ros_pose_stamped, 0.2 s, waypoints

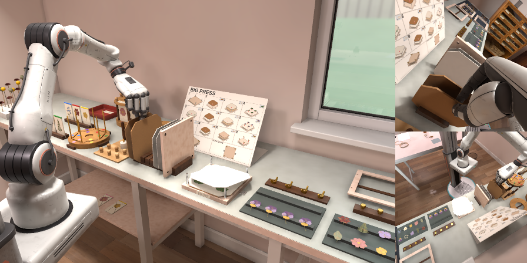R 621 -60 193, -1 1 -100, -34 -94 0, 0, tips 22 58 176, 23 78 178, 9 62 102, -14 57 91, -30 56 81. Base. Camera -538 -658 664, 88 25 -39, 27 -96 -2
pose: {position: {x: 0.6213, y: -0.0598, z: 0.1935}, orientation: {x: -0.985, y: 0.173, z: 0.007, w: 0.002}}
gripper: {position: 0.0000}
thumb: {thumb_x: 0.0216, thumb_y: 0.0579, thumb_z: 0.1757}
index: {index_x: 0.0230, index_y: 0.0785, index_z: 0.1776}
middle: {middle_x: 0.0089, middle_y: 0.0618, middle_z: 0.1017}
ring: {ring_x: -0.0143, ring_y: 0.0572, ring_z: 0.0905}
little: {little_x: -0.0301, little_y: 0.0560, little_z: 0.0815}
base: {forward: 0.0000, left: 0.0000, turn_left: 0.000}

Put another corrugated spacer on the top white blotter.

pose: {position: {x: 0.6197, y: -0.0634, z: 0.2016}, orientation: {x: -0.985, y: 0.173, z: 0.007, w: 0.002}}
thumb: {thumb_x: 0.0225, thumb_y: 0.0677, thumb_z: 0.1723}
index: {index_x: 0.0246, index_y: 0.0684, index_z: 0.1741}
middle: {middle_x: 0.0089, middle_y: 0.0620, middle_z: 0.0972}
ring: {ring_x: -0.0143, ring_y: 0.0571, ring_z: 0.0866}
little: {little_x: -0.0294, little_y: 0.0569, little_z: 0.0781}
